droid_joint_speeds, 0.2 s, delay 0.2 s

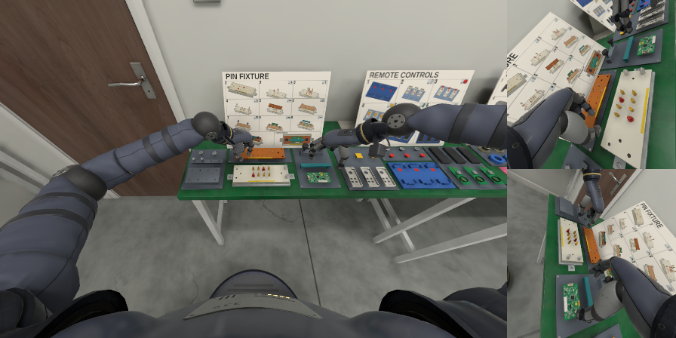R joints -53 120 37 110 119 -31 -29, 498 -243 916, 0 0 -100, 56 83 0, 74, tips 15 2 125, 23 91 125, 7 91 125, -10 40 66, -22 39 59. L joints 64 33 -69 103 56 -63 22, 554 33 880, 4 -3 -100, -72 70 -5, 11, tips 15 -29 125, 16 -66 125, 6 -43 74, -10 -41 66, -21 -39 60. Torso joints 642. Base. Head 0 52. Camera 125 0 1347, 62 0 -79, 0 -100 0

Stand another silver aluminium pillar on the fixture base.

[0.00, 0.00, 0.00, 0.00, 0.00, 0.00, 0.00, 0.23, 0.000, 0.000, 0.000, 0.000, 0.000, 0.000, 0.000, 0.000, 0.000, 0.000, 0.000, 0.000, 0.000, 0.000, 0.000, 0.01, 0.49, 0.06, -0.11, 0.52, 0.18, -0.61, 0.89, 0.000, 0.000, 0.000, 0.000, 0.000, 0.000, 0.000, 0.000, 0.000, 0.000, 0.000, 0.000, 0.000, 0.000, 0.000, -0.001, 0.000, 0.000, 0.00, 0.00, 0.00]
